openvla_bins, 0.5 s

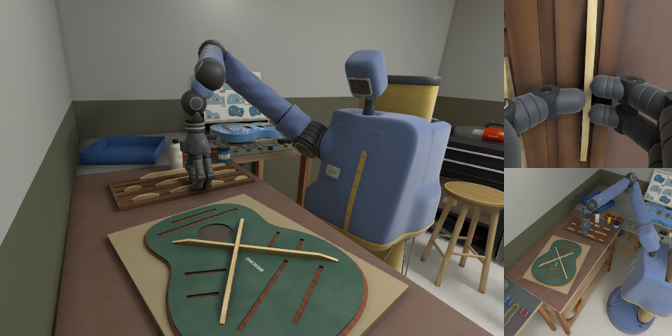R -173 59 908, 0 96 28, 55 24 -80, 2, tips 0 -13 158, 15 11 160, -15 11 160. Base. Camera 377, 3 -94 -33

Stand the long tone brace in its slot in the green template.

134 108 110 128 126 127 0 128 128 128 128 128 128 128 128 128 128 128 128
